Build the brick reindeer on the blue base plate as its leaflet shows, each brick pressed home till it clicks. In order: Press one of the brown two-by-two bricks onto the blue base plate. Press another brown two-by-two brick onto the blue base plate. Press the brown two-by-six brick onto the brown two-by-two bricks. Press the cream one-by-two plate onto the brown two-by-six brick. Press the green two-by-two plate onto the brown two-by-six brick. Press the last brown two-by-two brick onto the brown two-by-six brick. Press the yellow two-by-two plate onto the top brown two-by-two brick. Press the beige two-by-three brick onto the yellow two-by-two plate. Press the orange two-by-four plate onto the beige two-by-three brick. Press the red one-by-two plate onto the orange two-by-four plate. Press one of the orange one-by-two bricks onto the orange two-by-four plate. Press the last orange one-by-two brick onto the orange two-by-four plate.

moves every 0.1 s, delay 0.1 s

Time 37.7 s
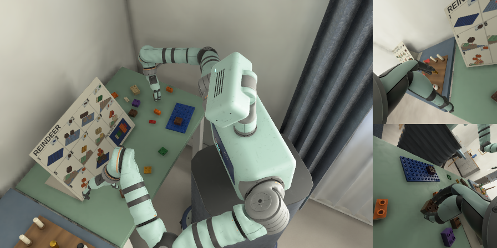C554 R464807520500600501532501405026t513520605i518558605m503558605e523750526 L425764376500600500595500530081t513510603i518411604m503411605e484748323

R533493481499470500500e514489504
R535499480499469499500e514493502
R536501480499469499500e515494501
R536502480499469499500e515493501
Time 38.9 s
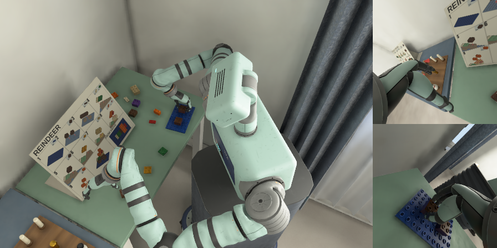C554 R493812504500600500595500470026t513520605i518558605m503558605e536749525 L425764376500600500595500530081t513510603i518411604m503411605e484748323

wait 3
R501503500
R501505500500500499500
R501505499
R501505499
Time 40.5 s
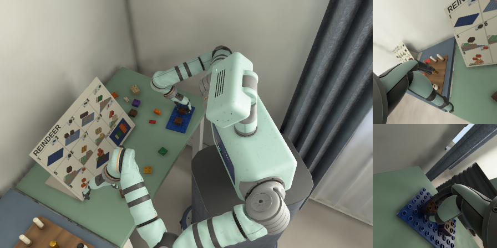C554 R493815504500600500595499470026t513520605i518558605m503558605e536751524 L425764376500600500595500530081t513510603i518411604m503411605e484748323

R501506500
R501507500
hold
hold
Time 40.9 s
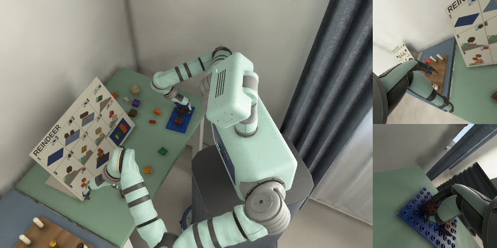C554 R493815504500600500595500470026t513520605i518558605m503558605e536752524 L425764376500600500595500530081t513510603i518411604m503411605e484748323

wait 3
R501501500t501515497i499491498m500495499
Rt500501500i500499500m500499500
Rt500499500i500501500m500501500
Rt500499500i500501500m500501500
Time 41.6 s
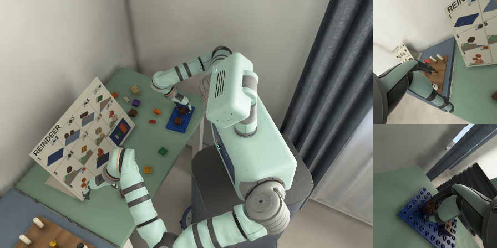C554 R493815504501600500595499470028t512518605i518559606m503559606e536751524 L425764376500600500595500530081t513510603i518411604m503411605e484748323

Rt500499500i500502500m500502500
Rt500498500i500503500m500503500
Rt500492499i500508499m500508499
R501499499i500507500
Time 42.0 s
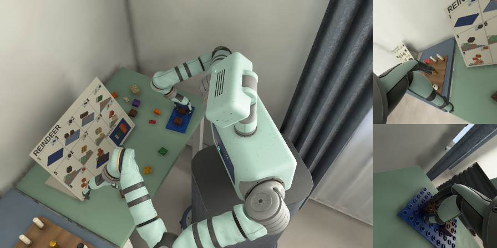C554 R493816504501600500595499470033t512516605i518562606m503562606e536751524 L425764376500600500595500530081t513510603i518411604m503411605e484748323

R501492498t500496500
R499485495
R491481480500504500500
R482481464500509499500
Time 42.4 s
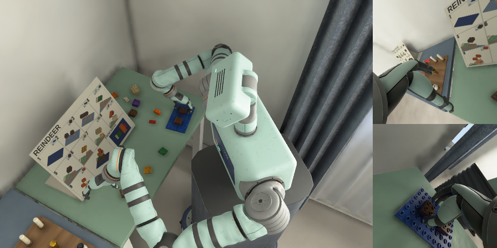C554 R492811502500600500595500469045t512510605i518568606m503568605e533747526 L425764376500600500595500530081t513510603i518411604m503411605e484748323

R477487454499512499500e466501502
R475494448499513500500e465513496
R474498446499513501500e462517492
R474498447499513501500e461519488
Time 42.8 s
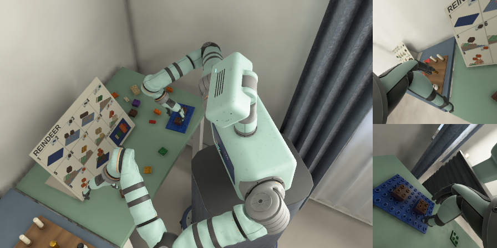C554 R481806481501600500588499453045t512511605i518568606m503568605e517751525 L425764376500600500595500530081t513510603i518411604m503411605e484748323

R474498447499513500500e462521485
R474498446499514500500e462523481
R473498446499514501500e463523477
R473498445499513501500e464522474
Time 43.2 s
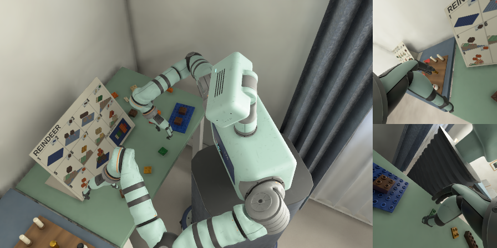C554 R469805458501600500577499436045t512511605i518568606m503568605e500760517 L425764376500600500595500530081t513510603i518411604m503411605e484748323

R474498445499513501500e465521470
R474498445499514501500e466521467
R474498446499514501500e467519464
R473498446499514501500e469516462
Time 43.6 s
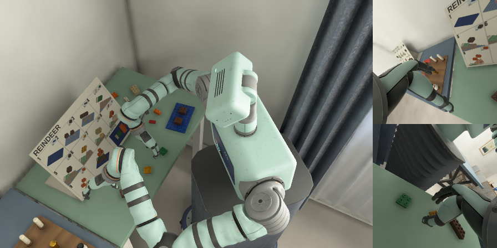C554 R457804435501600500563499422045t512511605i518568606m503568605e485769503 L425764376500600500595500530081t513510603i518411604m503411605e484748323

R473498446499513501500e471514459
R475499446499513501500
R478501451499512501500
R481503459500510501500
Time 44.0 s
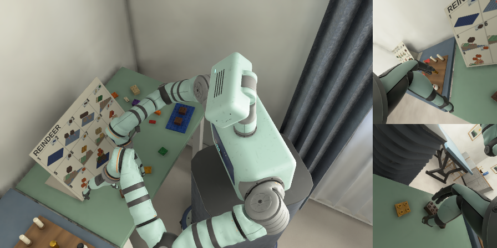C554 R445803412501600500547499412045t512511605i518568606m503568605e474774486 L425764376500600500595500530081t513510603i518411604m503411605e484748323

R487507473500507501500
R494509486
R499506494
R501502498499501501500
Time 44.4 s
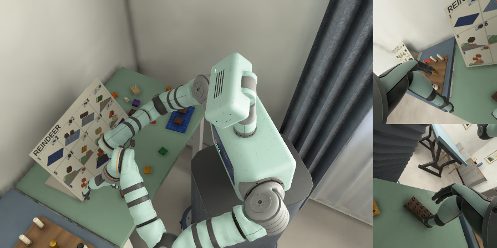C554 R440806402501600500540499408045t512511605i518568606m503568605e471776479 L425764376500600500595500530081t513510603i518411604m503411605e484748323

hold
hold
R502514499501500501500
R504527500e511512493
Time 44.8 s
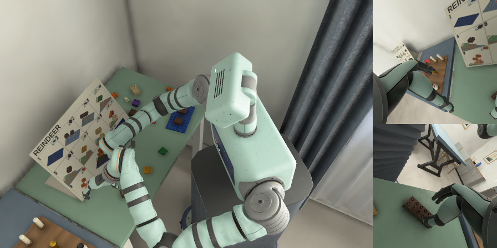C554 R440807402500600499539499408045t512511605i518568606m503568605e473777478 L425764376500600500595500530081t513510603i518411604m503411605e484748323

R503525500
R502517500
R501510500
hold
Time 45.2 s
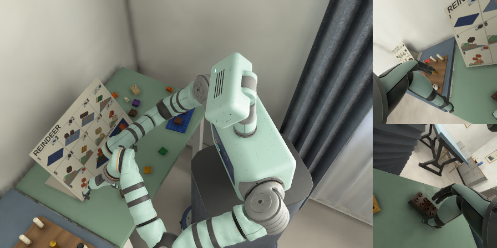C554 R441816402500600500539500408045t512511605i518568606m503568605e476781477 L425764376500600500595500530081t513510603i518411604m503411605e484748323

hold
hold
R501500499t500506500i500495500m501496501
hold
Rt500506500i500495500m500495500
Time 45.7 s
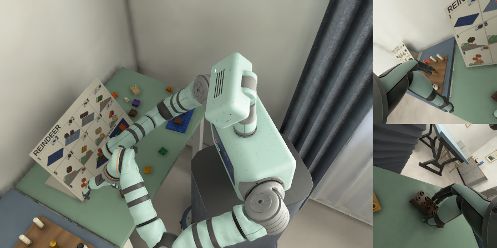C554 R441817402500600500539500408038t512514605i518565606m504565606e476781477 L425764376500600500595500530081t513510603i518411604m503411605e484748323

Rt500505500i500494500m500494500
Rt500505500i500494500m500494500
Rt500505500i500494500m500495500
Rt500500499i500499500
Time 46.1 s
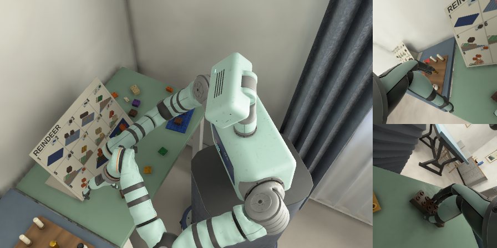C554 R441817402500600500539500408029t512518605i518559606m504560606e476781477 L425764376500600500595500530081t513510603i518411604m503411605e484748323

Rt501511497i499493498m500497498
Rt502521494i499487496m500494498
Rt503529490i499482494m500492497
Rt503527491
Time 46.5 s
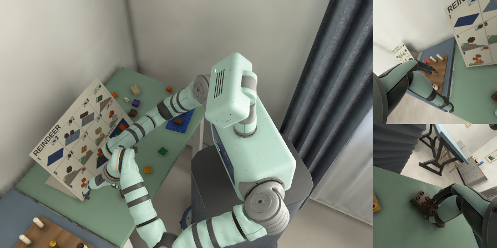C554 R441817402500600500539500408026t512520604i518558605m503559605e476781477 L425764376500600500595500530081t513510603i518411604m503411605e484748323

Rt503527491m500491497
Ri499482494
hold
hold
R502493500
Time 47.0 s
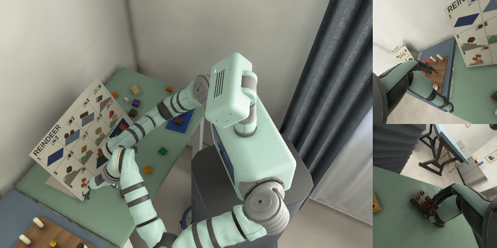C554 R441817402500600500539500408026t512520604i517558605m503559605e476781477 L425764376500600500595500530081t513510603i518411604m503411605e484748323

R503484503
R508476514500496500500
R515472527500492500500
R522481540500490500500
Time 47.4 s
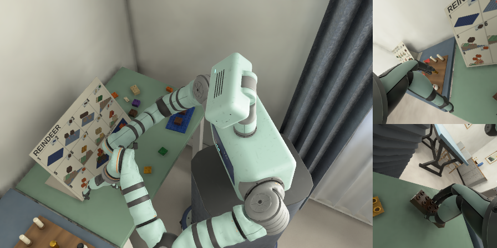C554 R443808406500600500543500410026t512520604i517558605m503559605e475776485 L425764376500600500595500530081t513510603i518411604m503411605e484748323

R526492547500488499500e516486539
R527497550500486499500e520486538
R527498550501486499500e521483537
R527499551501486499500e523479537
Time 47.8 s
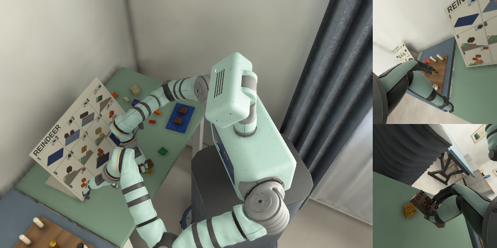C554 R454804427499600499558500419026t512520604i517558605m503559605e485770502 L425764376500600500595500530081t513510603i518411604m503411605e484748323

R527499551501486498500e525477535
R528499550501487498500
R528499551501487499500
R528499551501486499500t502527491
